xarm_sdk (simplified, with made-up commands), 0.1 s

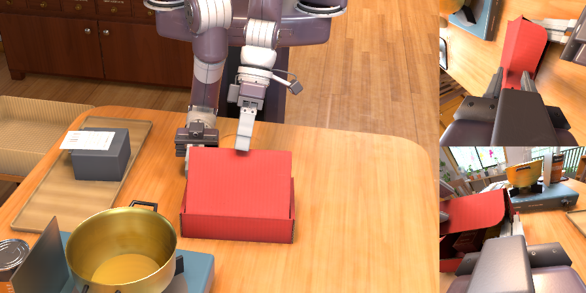R 482 -63 98, 99 5 -9, 5 -100 -1, 6. L 471 40 170, 49 -12 -86, -87 -10 -48, 41. Base. Camera 1401 120 789, -82 -11 -56, -13 99 -1
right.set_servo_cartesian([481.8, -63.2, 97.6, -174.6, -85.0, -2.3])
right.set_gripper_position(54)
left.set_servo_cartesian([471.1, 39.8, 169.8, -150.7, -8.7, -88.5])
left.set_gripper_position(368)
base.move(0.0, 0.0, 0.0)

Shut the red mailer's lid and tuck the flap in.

right.set_servo_cartesian([481.4, -65.3, 97.2, -174.5, -84.9, -2.5])
right.set_gripper_position(217)
left.set_servo_cartesian([474.6, 38.6, 160.4, -150.5, -8.7, -88.4])
base.move(0.1, 0.0, 0.0)
